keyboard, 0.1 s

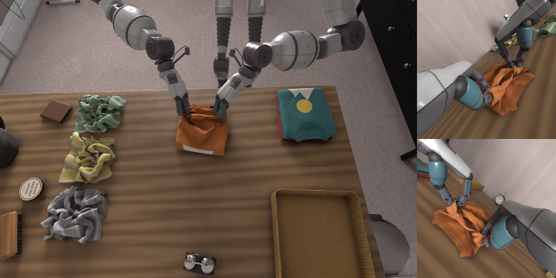R -144 810 498, 10 94 -32, 28 -33 -90, 0, tips 21 45 153, 30 64 155, 4 57 153. L 10 811 484, -21 94 -26, 57 33 75, 0, tips 24 -53 151, 31 -72 154, 6 -65 151. Base. Camera 1641, -5 91 41, 100 6 0

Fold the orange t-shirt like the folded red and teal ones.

R> thumb -1 -11 5 index 0 11 5 middle 0 7 2 L> thumb -2 11 5 index 0 -8 3 middle 0 -5 2
